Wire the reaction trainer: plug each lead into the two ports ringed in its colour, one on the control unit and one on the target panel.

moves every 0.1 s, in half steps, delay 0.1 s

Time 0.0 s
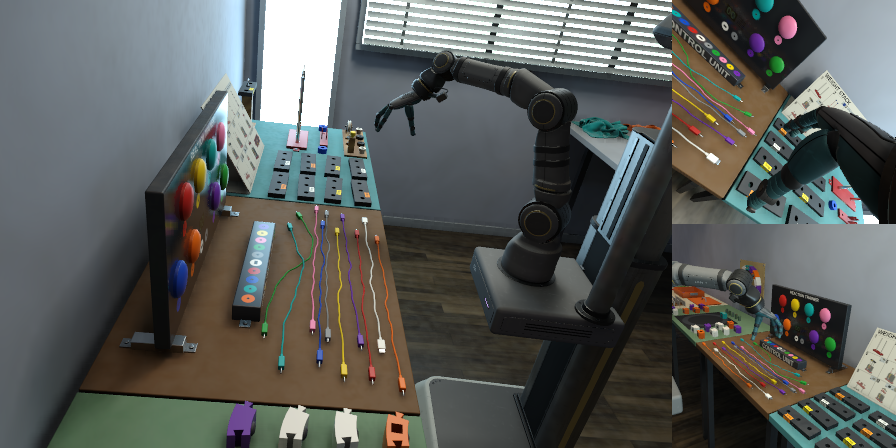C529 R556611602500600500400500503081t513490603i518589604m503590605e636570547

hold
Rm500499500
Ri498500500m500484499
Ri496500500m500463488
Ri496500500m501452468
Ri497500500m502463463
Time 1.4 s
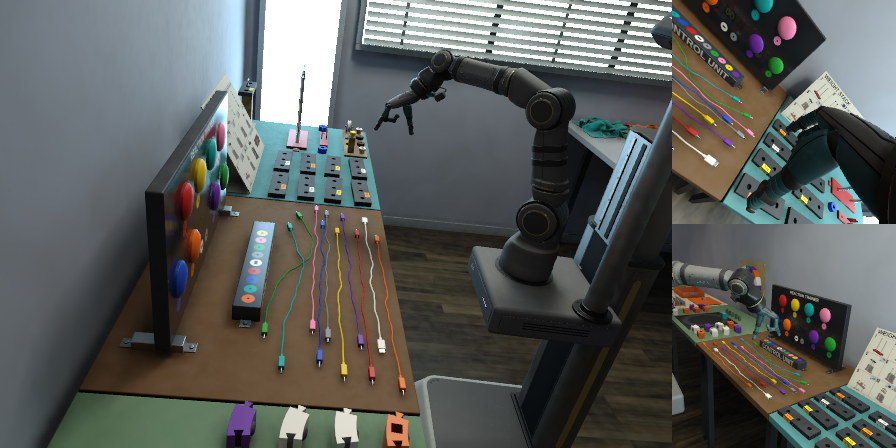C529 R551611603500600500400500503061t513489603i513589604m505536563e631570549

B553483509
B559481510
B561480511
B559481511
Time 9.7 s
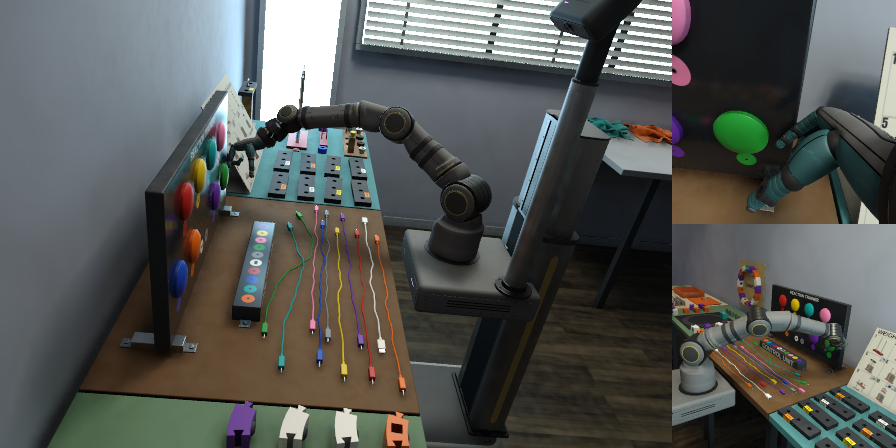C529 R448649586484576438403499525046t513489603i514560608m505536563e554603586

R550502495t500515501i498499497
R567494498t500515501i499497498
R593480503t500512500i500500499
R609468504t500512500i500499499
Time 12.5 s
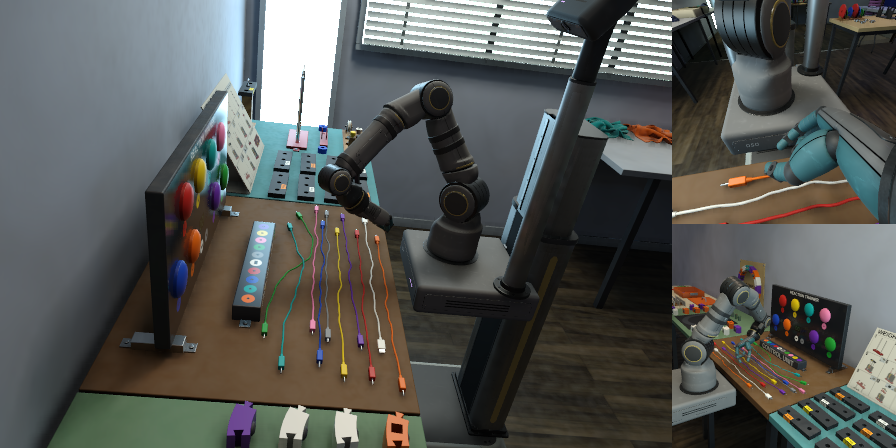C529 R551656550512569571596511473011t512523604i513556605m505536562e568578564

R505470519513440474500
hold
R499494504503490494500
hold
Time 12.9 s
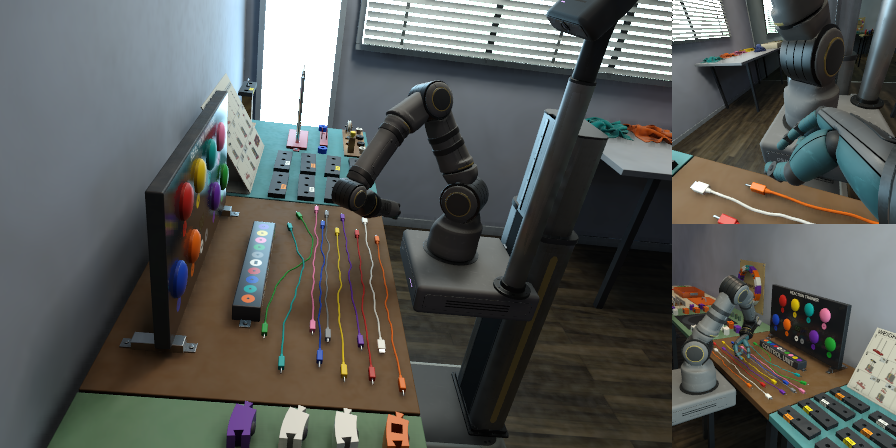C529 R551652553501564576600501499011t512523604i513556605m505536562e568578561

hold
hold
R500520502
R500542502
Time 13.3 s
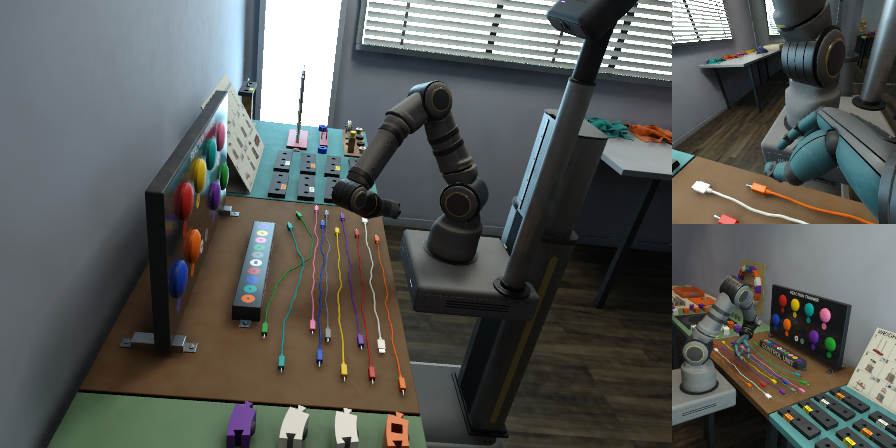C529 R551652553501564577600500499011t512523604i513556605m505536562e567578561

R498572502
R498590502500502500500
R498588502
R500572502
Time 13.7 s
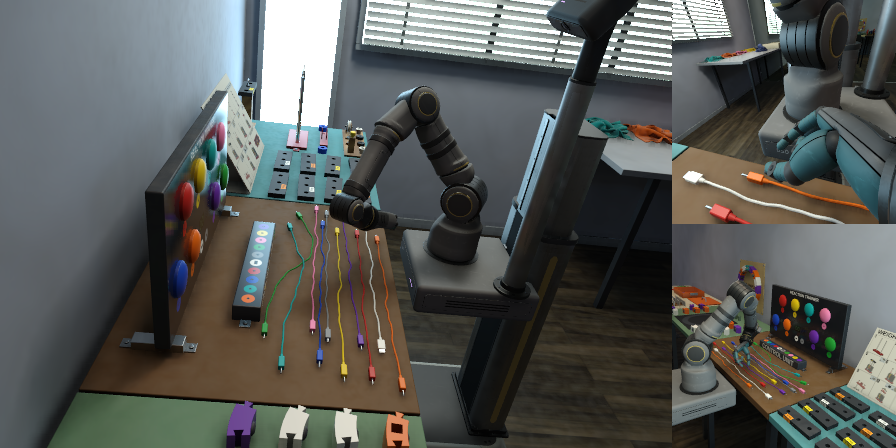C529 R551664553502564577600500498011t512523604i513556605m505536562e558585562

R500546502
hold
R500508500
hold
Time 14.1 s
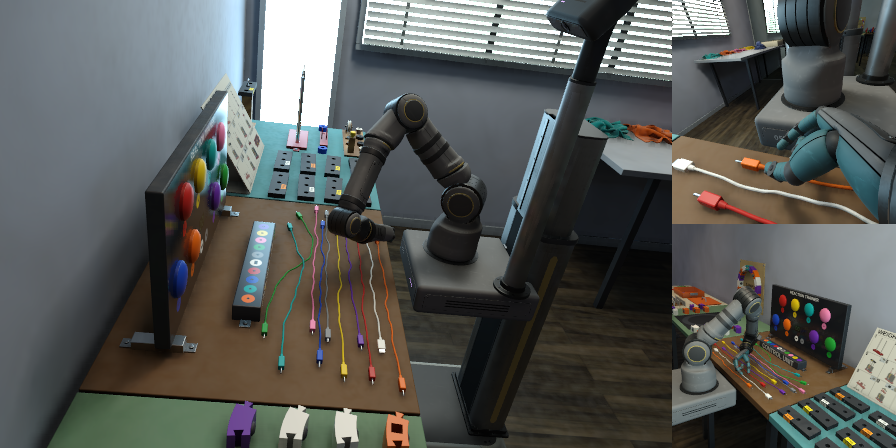C529 R551670553502564577600500498011t512523604i513556605m505536562e555588563

hold
hold
R501512514
R503524529
R503534539500502500500
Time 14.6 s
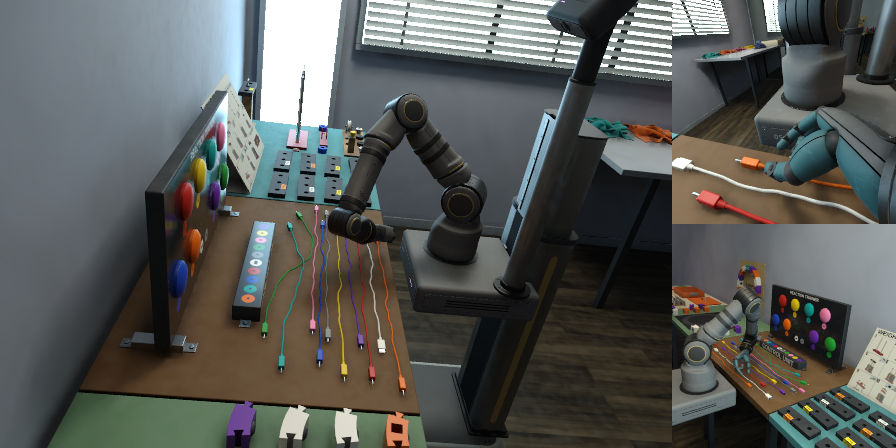C529 R551672554502564577600500498011t512523604i513556605m505536562e554588563

R503534539
R502530535
R502526531
R501522527
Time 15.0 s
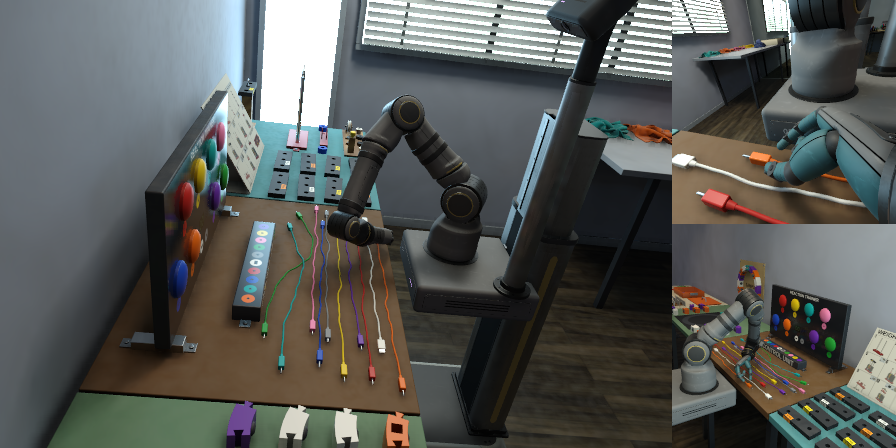C529 R552677560502564577600500497011t512523604i513556605m505536562e553590565

R502518521
R501512514
hold
R499502504
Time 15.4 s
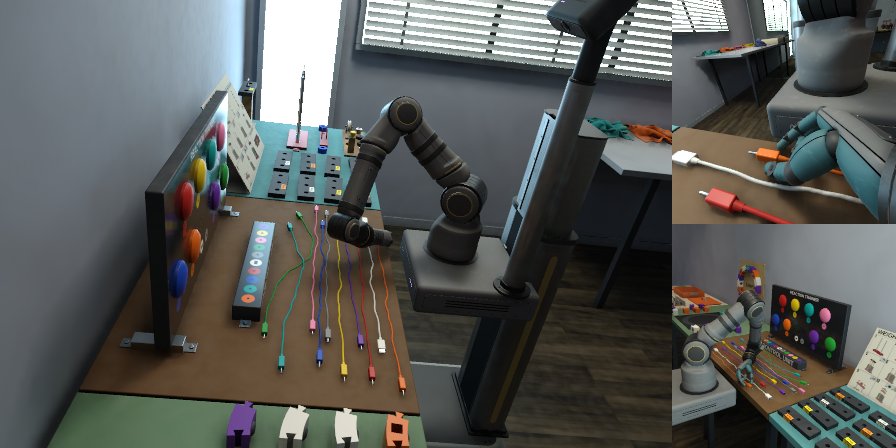C529 R552679563502564577600500497011t512523604i513556605m505536562e553591567

hold
hold
R498502500
R500506500
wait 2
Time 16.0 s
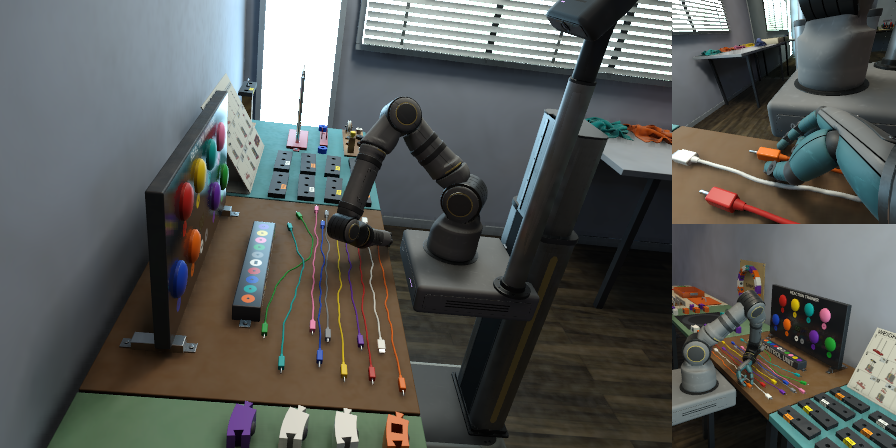C529 R552679563502564577600500497011t514523604i513556605m505536562e552591566

R500504502
Rt499499500
Rt498499500
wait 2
R499502504i499502501
R501500504t498502500i499499500
Rt499505500i500496500
Ri500495500
Rt499505500
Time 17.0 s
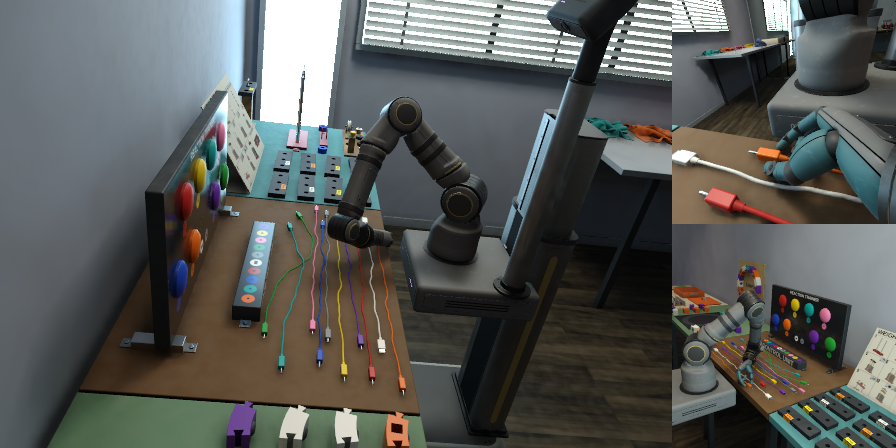C529 R552679563502564577600500497008t513525605i513554605m505536562e553591567

Rt499505500i500495500
Ri500495500
Ri501494500
Rt500504498i501495498
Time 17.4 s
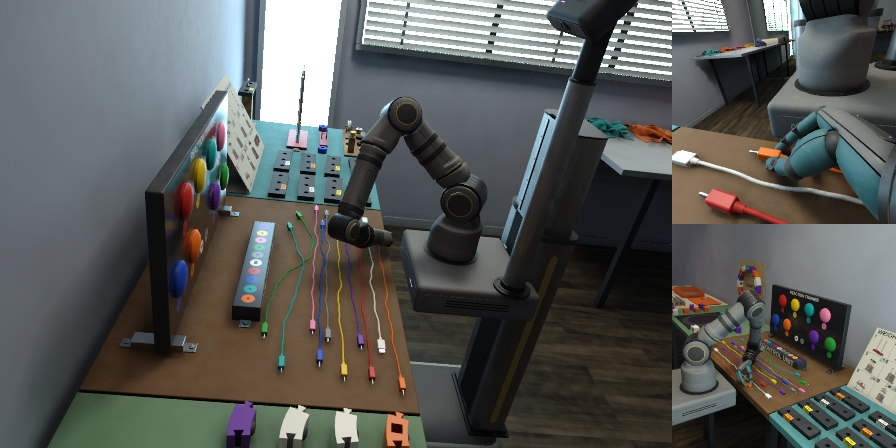C529 R552679563502564577600500497003t513528605i513550606m505536562e553591567

Rt500509497i501492497m500500498
Rt500513495i502488495m500500497
Rt500511496i501491496
Rt500511496i502490496m500500497
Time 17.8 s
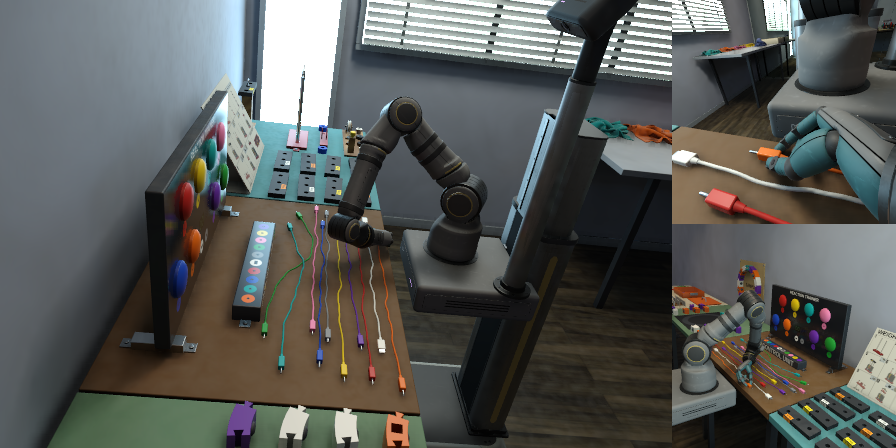C529 R552679563502564577600500497001t514529604i513549605m505537560e553591567

Rt500511496i502489495m500500497
Rt500508498i501492498
Rt500504499i501495499m500500497
hold
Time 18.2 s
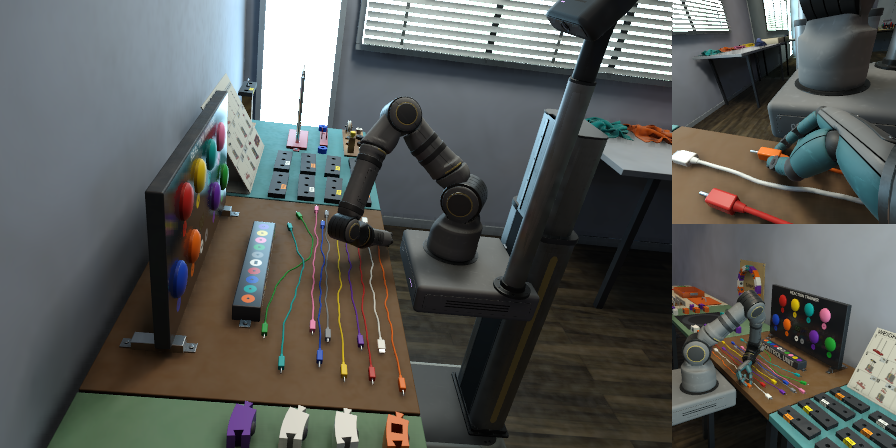C529 R552679563502564577600500497001t514529604i513549605m505537557e553591567

Rt500506498i501494498m500500498
R498496502t500505499i501495498
R497476495i500495498
R492452488498502500500
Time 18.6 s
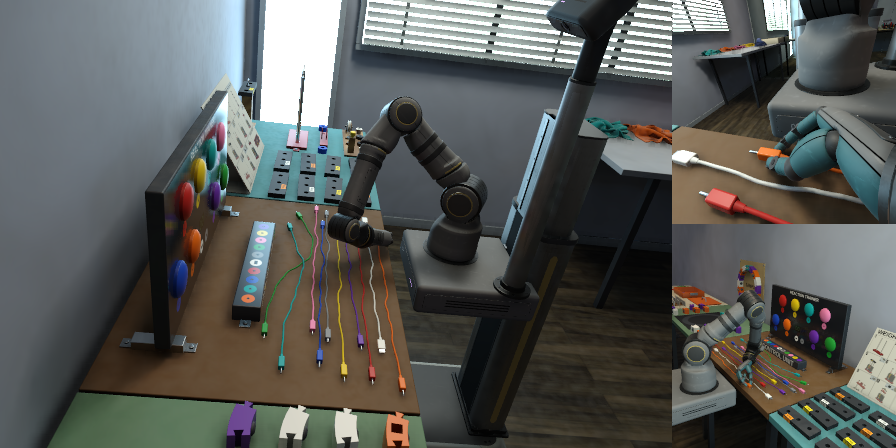C529 R552679563502564577600500497002t514528604i514549605m505537555e553591567

R477434471489506506500
R462428454477514512500
R446428439468518517500
R435432431464522520500t500506498
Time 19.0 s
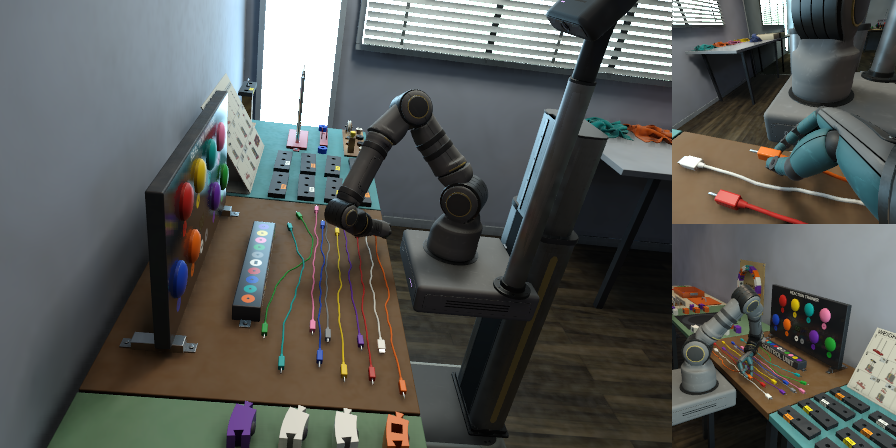C529 R547669557503571571600504492002t514528605i513549605m505537555e560584566

R428438426460522521500t500508498i501493498
R427442421459524523500t500509497i501492497m500501499e513492506
R425450419459524523500t501510497i502491497m500501498e503500507
R424458417459524523500t501510496i502490496
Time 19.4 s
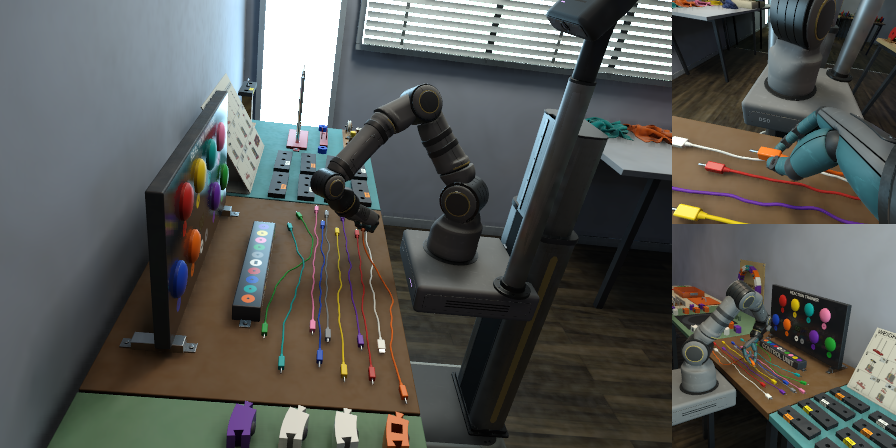C529 R536660544501584554597513478002t513529604i513549605m505538554e563582566

R422468416459524523500t501512496i502489496
R422476414457522523500t501511496
R421482412457524523500
R421486412457522523500
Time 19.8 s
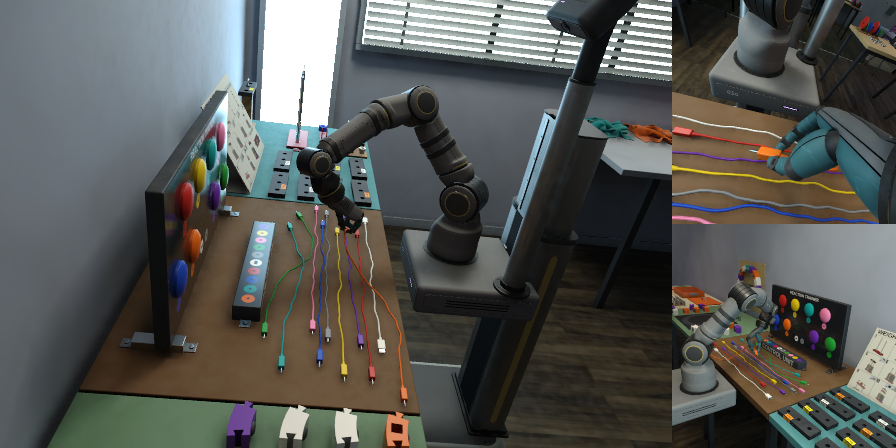C529 R524656530496594534591517462001t513529604i514549605m505538553e560584566

R421486412459524523500
R421488410459524523500
R423488411459524523500
R423490411457524525500
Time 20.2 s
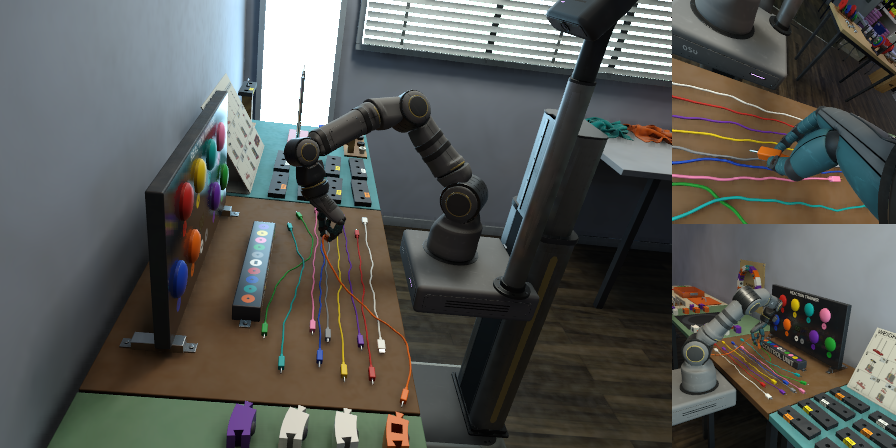C529 R512654516488598514583518447001t513530604i514549605m505538553e556588566

R423490411457524525500
R421490410457524525500
R421490410459524523500
R421490410459524523500
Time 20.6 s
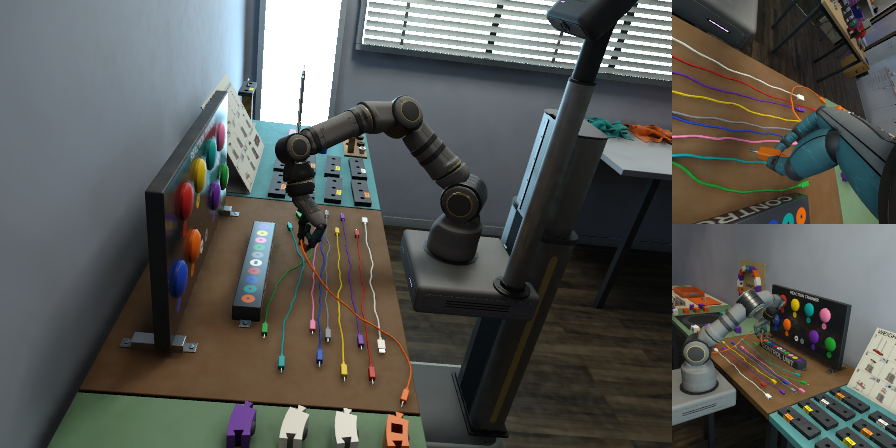C529 R499652501476597494573514434001t513530604i514549605m505538553e551592565

R423490411459524525500
R423492411457524525500
R425494411457524525500
R426504415457524525500
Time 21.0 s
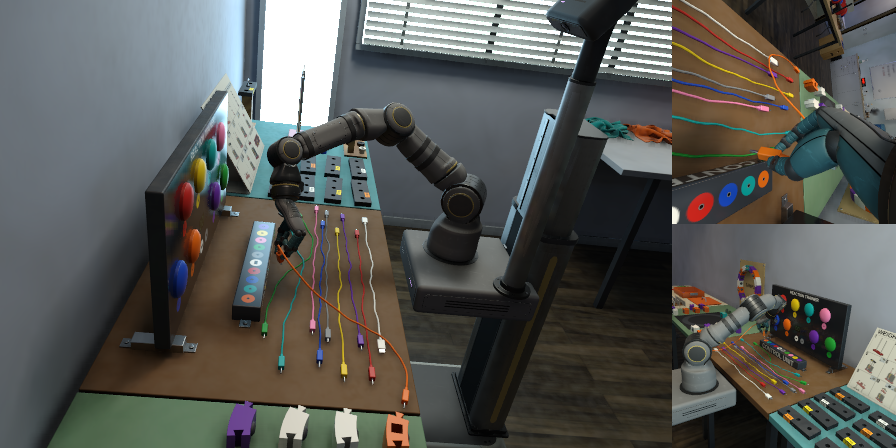C529 R487651486463590477563507422001t513530604i514549605m505538553e547597563

R434528429459522523500
R445550447463522522500
R461562466472516517500
R477558482482510511500
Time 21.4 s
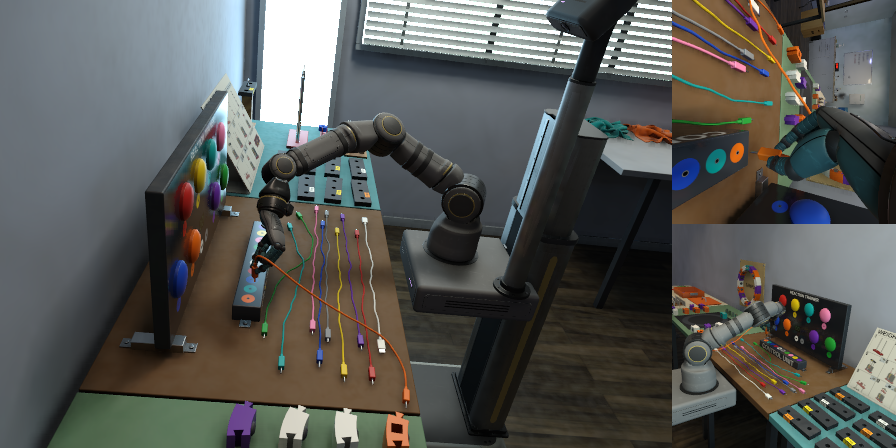C529 R477656476450579466553497415001t513530604i514549605m505538553e543605564

R491542492
R496522497495502503500t502507498i501492498m500500499
Rt502504499i500496499m499500500
Rm500500501
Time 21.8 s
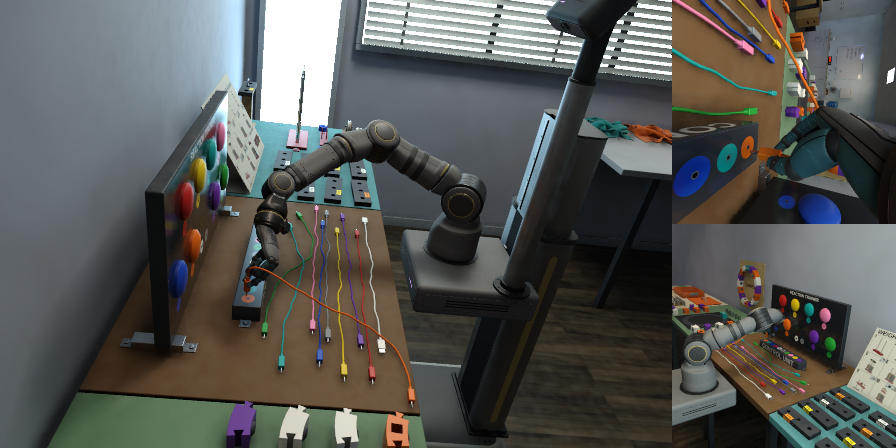C529 R475661475447577463552495415002t514529604i513550605m505538553e541608565

hold
Rt500505499i501495498m500499502
Rt499505499i501494498
hold
